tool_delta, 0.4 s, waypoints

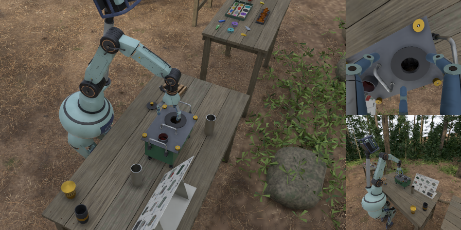R 49 1339 1332, -1 100 0, 99 1 17, 110, tips 0 -65 147, 54 31 146, -53 31 146. Base. Camera 1575, 3 71 70, 100 -5 0

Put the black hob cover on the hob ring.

R540395499500500476471t500511500i484490500m516490500 B500500500
